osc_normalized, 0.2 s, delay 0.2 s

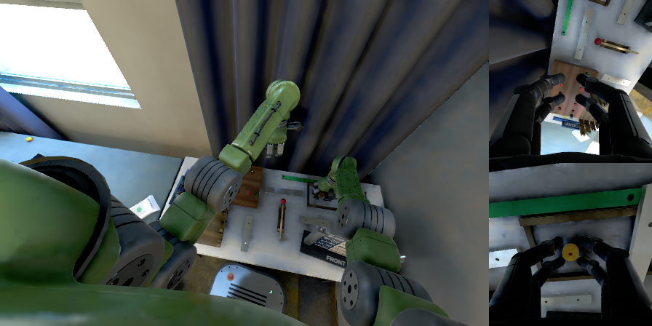R 580 -213 17, 0 0 -100, 6 -100 0, 20, tips 18 -18 147, 18 18 147, -18 18 146, -18 -18 146. L 563 60 284, 0 0 -100, -93 -36 0, 16, tips 19 16 147, 18 -16 147, -18 -16 147, -18 16 147. Base. Camera 102 21 890, 52 17 -84, 31 -95 0

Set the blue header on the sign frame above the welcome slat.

[0.000, 0.000, 0.000, 0.000, 0.000, 0.000, 0.78, 0.000, 0.026, 0.000, 0.000, -0.026, 0.002, 0.000, -0.021, 0.001, 0.000, 0.021, 0.001, 0.000, 0.000, 0.000, 0.000, 0.000, 0.000, 0.75, 0.000, 0.000, 0.000, 0.000, 0.000, 0.000, 0.000, 0.000, 0.000, 0.000, 0.000, 0.000, 0.000, 0.000, 0.000]
